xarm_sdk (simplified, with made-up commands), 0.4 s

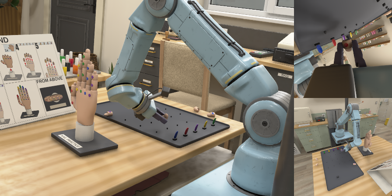R 465 -120 48, -38 -73 -56, 73 -61 30, 21. Base. Camera -269 901 466, 60 -75 -27, -76 -64 10
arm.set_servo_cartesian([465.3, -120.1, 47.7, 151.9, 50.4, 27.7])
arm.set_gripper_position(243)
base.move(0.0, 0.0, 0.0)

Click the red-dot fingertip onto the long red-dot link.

arm.set_servo_cartesian([464.5, -116.5, 36.1, 179.1, 61.8, 58.9])
arm.set_gripper_position(0)
base.move(0.0, -0.1, 0.0)
